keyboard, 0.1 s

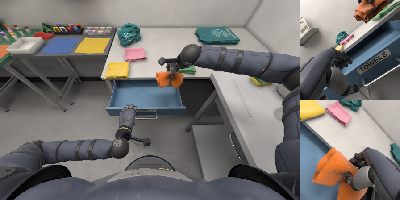R 113 433 456, 0 100 0, -19 0 98, 18, tips 16 35 122, 20 68 125, 4 68 125, -12 65 122, -28 65 109. L -88 553 272, 3 85 52, -5 52 -85, 54, tips 15 -12 124, 21 -81 125, 4 -81 126, -13 -82 122, -27 -84 109. Base. Head 0 56. Camera 1372, 0 83 56, 100 0 0

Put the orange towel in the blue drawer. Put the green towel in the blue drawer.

R> a4 f10 e1 x15 L> a9 r8 w7 k4 z4 thumb 0 1 0
